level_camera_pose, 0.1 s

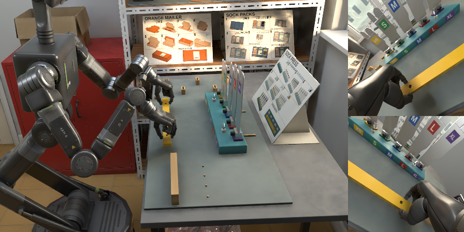R -56 750 1192, 4 100 1, 100 -4 4, 15, tips 15 25 124, 16 66 125, 6 45 63, -10 42 57, -22 41 51. L -68 750 1496, 3 100 0, -100 3 -3, 15, tips 14 -26 124, 15 -67 125, 7 -44 64, -10 -42 57, -22 -41 52. Base. Camera 807, -2 48 87, 100 4 0
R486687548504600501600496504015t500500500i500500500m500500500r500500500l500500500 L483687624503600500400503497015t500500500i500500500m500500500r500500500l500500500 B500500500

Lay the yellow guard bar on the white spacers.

R497683549504600501600496504000t502520494i502481494m500500499 L494683625503600500400503497000t503479494i503520494
